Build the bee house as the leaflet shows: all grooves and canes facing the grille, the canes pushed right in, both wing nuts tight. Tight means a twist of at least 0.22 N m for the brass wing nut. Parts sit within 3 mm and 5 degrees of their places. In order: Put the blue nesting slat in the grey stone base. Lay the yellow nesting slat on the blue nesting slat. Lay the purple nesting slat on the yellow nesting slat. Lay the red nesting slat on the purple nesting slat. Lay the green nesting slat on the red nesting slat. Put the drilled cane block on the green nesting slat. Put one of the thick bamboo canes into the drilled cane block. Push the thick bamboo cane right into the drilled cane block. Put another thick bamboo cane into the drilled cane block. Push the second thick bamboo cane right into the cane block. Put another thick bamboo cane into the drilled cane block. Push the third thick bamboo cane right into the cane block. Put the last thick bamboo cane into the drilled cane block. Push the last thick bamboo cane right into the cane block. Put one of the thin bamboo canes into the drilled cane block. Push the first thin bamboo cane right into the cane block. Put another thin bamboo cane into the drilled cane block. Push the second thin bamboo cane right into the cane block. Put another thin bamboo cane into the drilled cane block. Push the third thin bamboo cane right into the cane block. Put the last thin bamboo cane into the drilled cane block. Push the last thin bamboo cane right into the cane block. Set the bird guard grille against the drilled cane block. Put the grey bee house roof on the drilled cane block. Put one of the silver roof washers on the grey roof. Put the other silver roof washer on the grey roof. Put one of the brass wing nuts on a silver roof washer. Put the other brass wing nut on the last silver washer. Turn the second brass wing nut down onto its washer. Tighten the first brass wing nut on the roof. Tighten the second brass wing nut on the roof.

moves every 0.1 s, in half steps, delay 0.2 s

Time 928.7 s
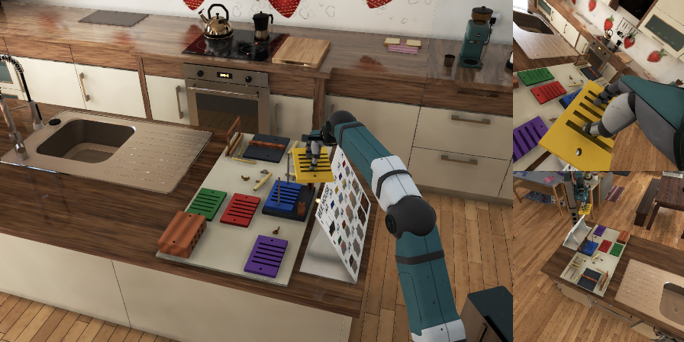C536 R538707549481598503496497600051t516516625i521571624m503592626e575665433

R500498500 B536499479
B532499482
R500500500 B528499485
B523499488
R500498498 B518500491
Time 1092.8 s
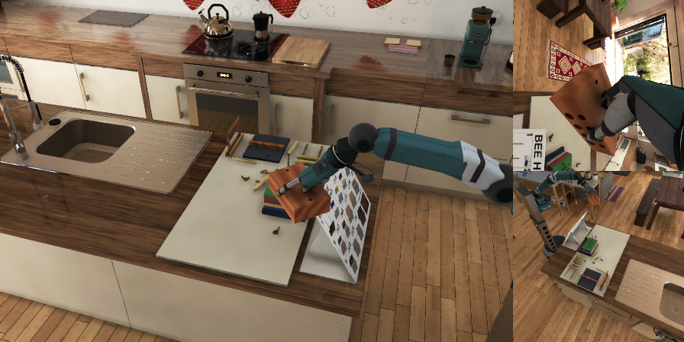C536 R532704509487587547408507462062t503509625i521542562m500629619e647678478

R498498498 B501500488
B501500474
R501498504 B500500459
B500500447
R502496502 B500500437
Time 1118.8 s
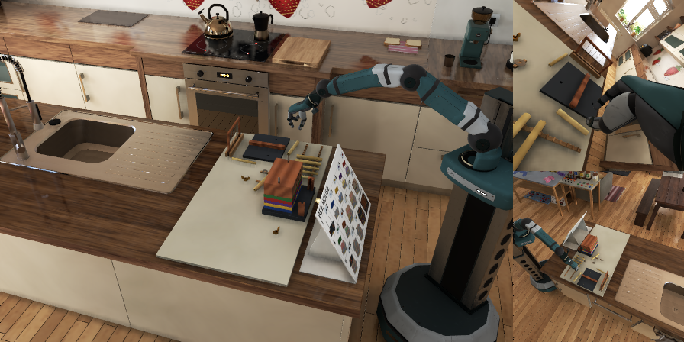C536 R539771702499600504410497544010t515529624i515564626m507544574e640689650

R493558505500502502500
R496534503
R498514500
hold
R500500500
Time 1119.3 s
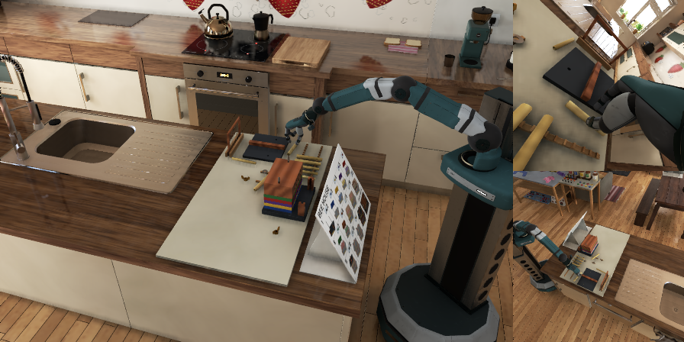C536 R537789704499600504411497545010t515529624i515564626m507544574e635701653

hold
R502502500
R502508500
R500518500
R500526502502498500500
R500528502
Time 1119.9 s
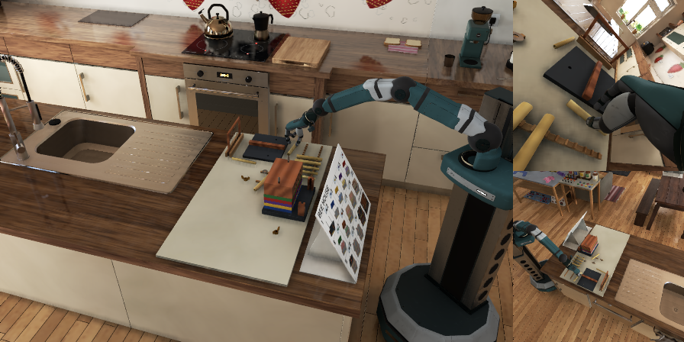C536 R537791704498600504411497545010t515529624i515564626m507544574e635701653

R500524500500500500500
R500518500
R500510500
hold
hold
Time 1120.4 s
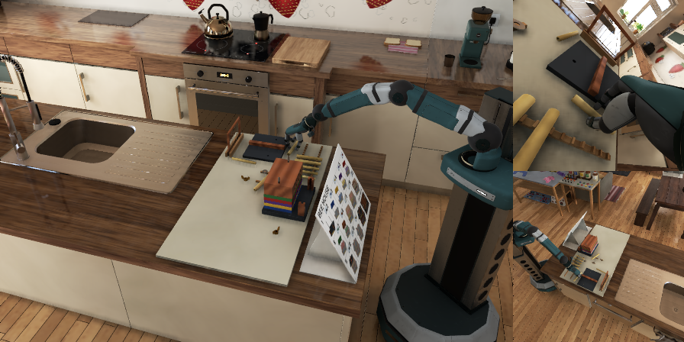C536 R536797704498600504411496545010t515529624i515564626m507544574e634705654

hold
Rt500504500i501493499
hold
Rt500504500i501494500
Rt500501500i500501500
Rt500505499i500497499
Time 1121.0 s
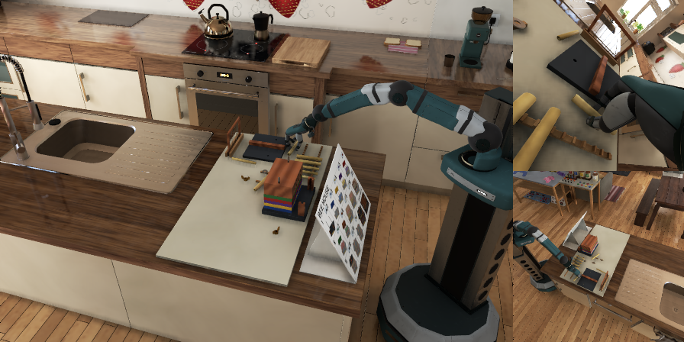C536 R537798704498600504411497545007t515530624i516560625m507544574e634705654

Rt501509497i501493497m500500497
Rt501511497i501490497
Rm500500497
Rt501511497m500500497
Rm500500497
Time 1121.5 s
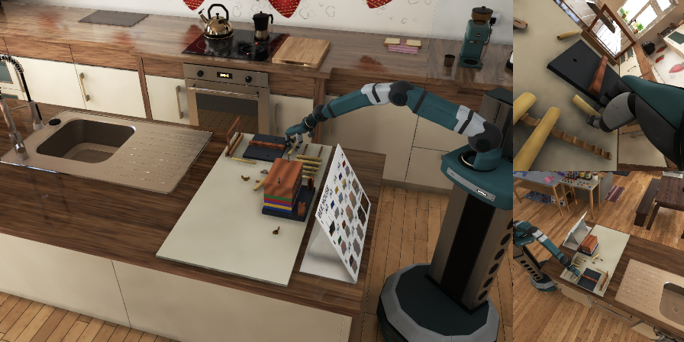C536 R537798704498600504411497545005t515532624i516558625m507544572e634705654

Rm500500497
R500500500m500500497
R500494500
R500486500m500500497
R500480500
R500480500t501510497m500500497
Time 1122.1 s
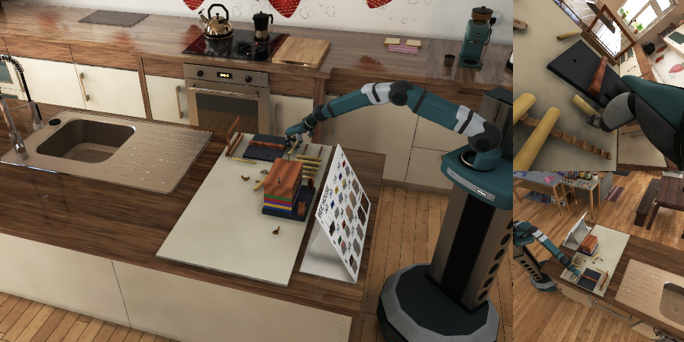C536 R537797704498600504411497545004t515532624i516558625m507544567e634705654

R500486500
hold
hold
hold
hold
hold
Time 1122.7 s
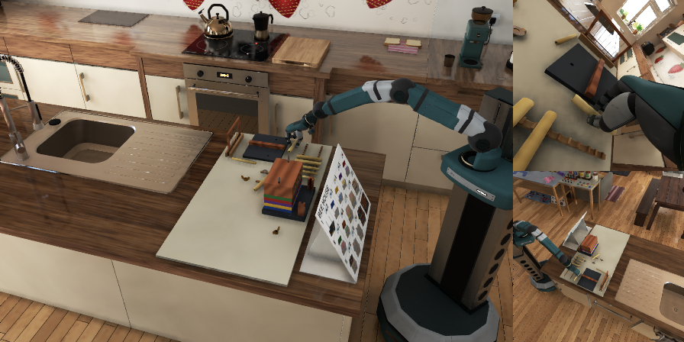C536 R537794704498600504411496545004t515532624i516558625m507545563e634703654

R502500502
hold
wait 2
R508494499502500502500
R522486499501502504500
R542470500503504508500
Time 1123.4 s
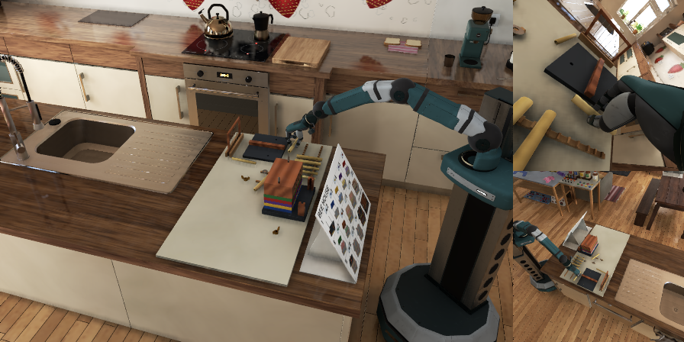C536 R537794704498600505411496545004t515532624i516558625m507544563e634703654

R560460502507506511500
R574450502508506515500
R583444501508508515500
R587442502508510515500
R589444502508510515500
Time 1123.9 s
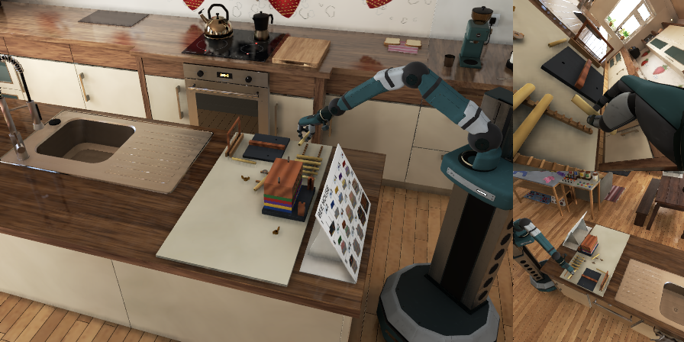C536 R551784704488599511414484548004t515532624i516558625m507544563e643686652

R589444502510510515500
R587444502510510515500
R587444502510510513500
R584446503510510513500
R578450503508510513500
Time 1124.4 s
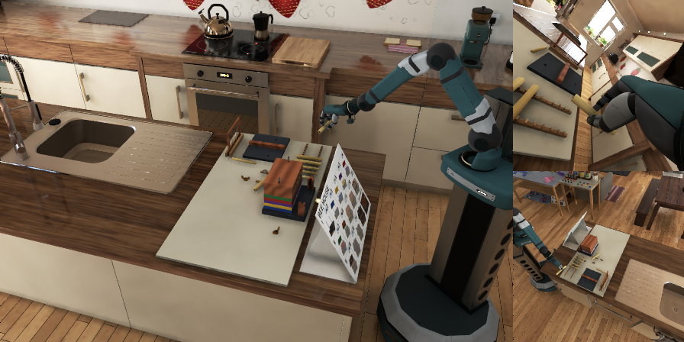C536 R574768705474594521422467554004t515533624i516558625m507544563e660666646

R568458503507510511500
R550470503505506507500
R530482502503504504500
R514490504
hold
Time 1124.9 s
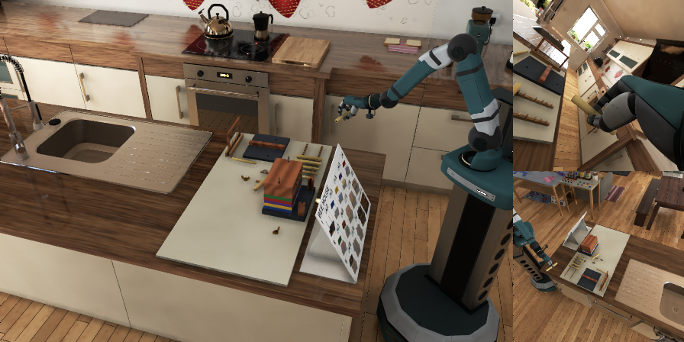C536 R591757705466589530431455556004t515533624i516558625m507544563e675656640

Ri502490497m500501499
hold
B500500500
B498500505
B495500513
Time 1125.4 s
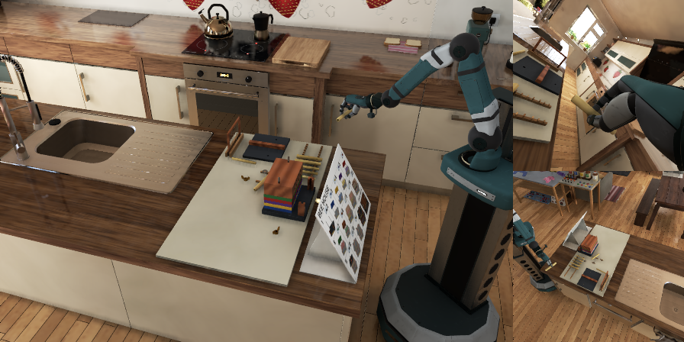C536 R592756706466589530431455557004t515533624i516558626m507545562e676655639

B490500522
R500500500 B486500530
B482500536
R500500498 B478499544
B475499552
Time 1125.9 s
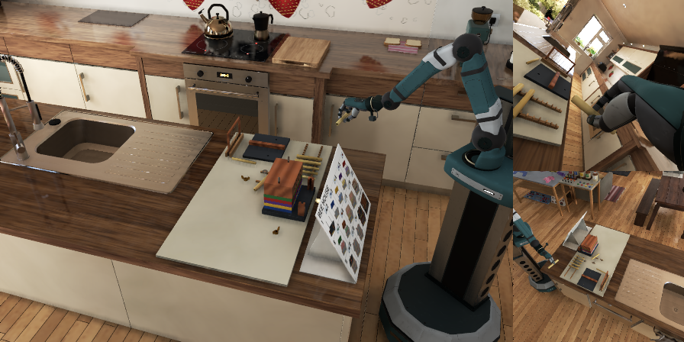C536 R589756696463589527426455550004t515533624i516558626m507545562e678655638

B473499556
B470499562
R498500500 B469499567
B467499571
B466498575
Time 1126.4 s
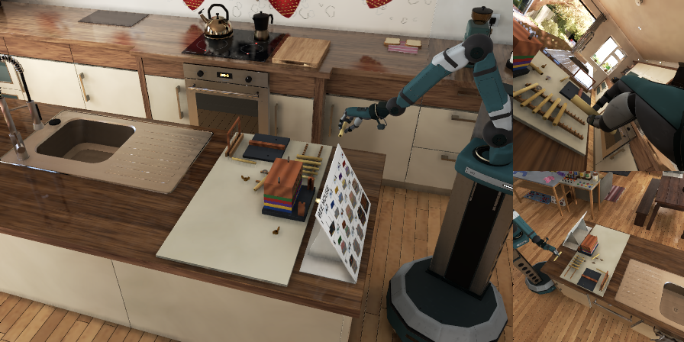C536 R587756676459589518417455534004t515533624i516558626m507545562e687655638

B466498578
B466498577
B466498576
B468498574
B470498571
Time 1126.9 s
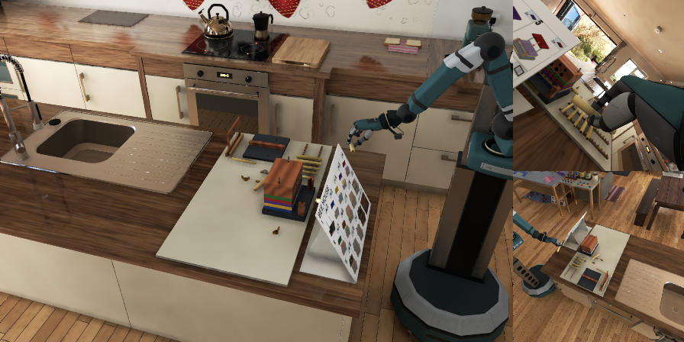C536 R592756645455589504411455506004t515533624i516558626m507545562e698655640

B471499566
B473499560
B477499554
B481499547
R500500498 B484500538
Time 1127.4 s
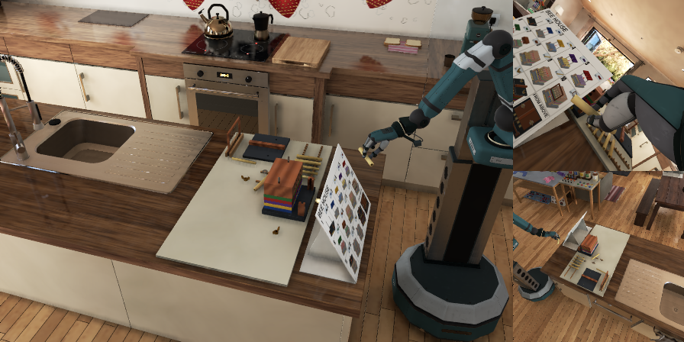C536 R602756624455589494412455485004t515533624i516558626m507545562e707655645

B487500530
R500500502 B492500522
B496500513
R498500498 B498500507
B496500506
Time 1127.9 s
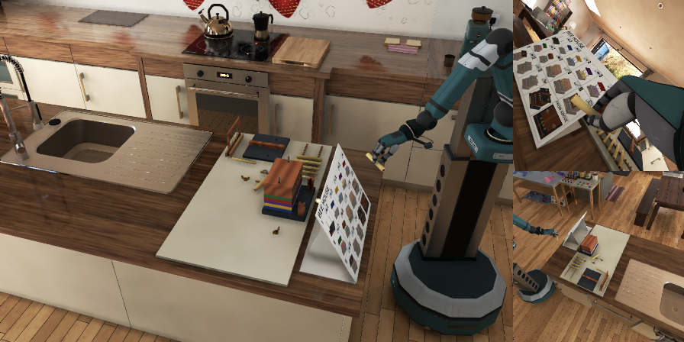C536 R609756614456589488415455473004t515533624i516558626m507545562e711655648

B496500505
Rt501509498i501490496 B496500504
B493500508
B486500516
B478500524
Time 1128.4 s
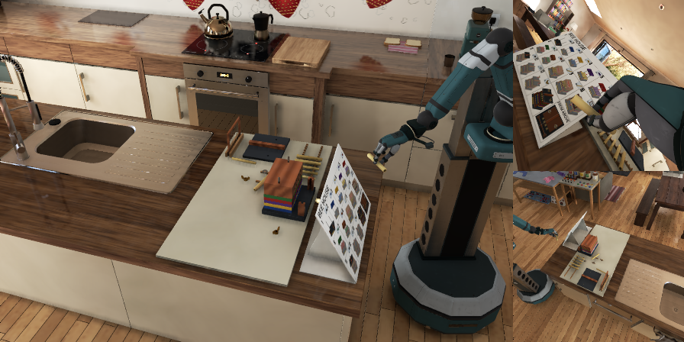C536 R610756614457589487415455472005t515532624i516558625m507545562e711655649

B470499532
R500500500 B463499540
B456498546
R500500500 B450498554
B444497560
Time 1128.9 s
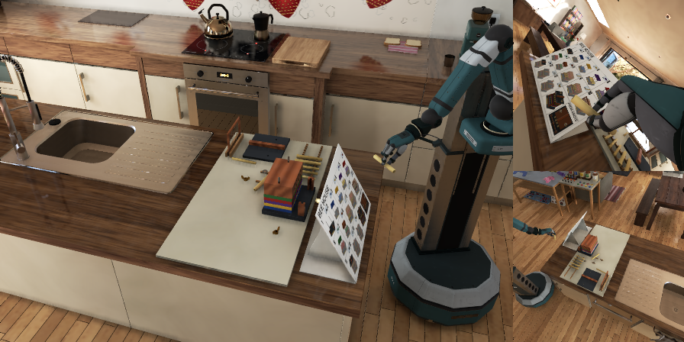C536 R618756612458589482419455462005t515532624i516557625m507545562e714655659

R502500500 B439497566
B436496571
B433495576
B431495578
B429495577
